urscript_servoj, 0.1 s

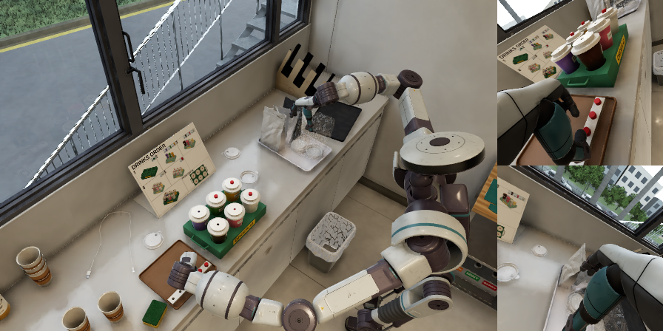R joints 148 82 -115 125 -116 91 -101, 583 -470 339, 0 -1 -100, 77 -64 0, 116, tips 21 -10 153, 30 126 155, 6 126 155. L joints 79 36 -46 54 92 -74 -65, 876 306 51, 2 -6 -100, -36 93 -6, 16, tips 24 -32 134, 25 -84 135, 9 -54 93. Torso joints 502. Base. Camera 431 1090 1579, 18 -68 -71, -96 -27 1
servoj([2.5816, 1.4371, -2.0106, 2.1871, -2.0167, 1.5968, -1.7623]) # right
rq_move(6) # right
set_thumb([0.021, -0.010, 0.153]) # right
set_index([0.030, 0.126, 0.155]) # right
set_middle([0.006, 0.126, 0.155]) # right
servoj([1.3704, 0.6196, -0.8083, 0.9510, 1.6085, -1.2931, -1.1273]) # left
rq_move(220) # left
set_thumb([0.024, -0.032, 0.134]) # left
set_index([0.025, -0.084, 0.135]) # left
set_middle([0.009, -0.054, 0.093]) # left
set_torso([0.502])
set_base([0.000, 0.000, 0.0000])

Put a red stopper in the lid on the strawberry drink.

set_middle([0.005, 0.127, 0.154]) # right
servoj([1.3586, 0.6074, -0.8059, 0.9280, 1.6047, -1.2813, -1.1491]) # left
set_thumb([0.024, -0.033, 0.133]) # left
set_index([0.026, -0.085, 0.135]) # left
set_base([0.000, 0.000, 0.0001])
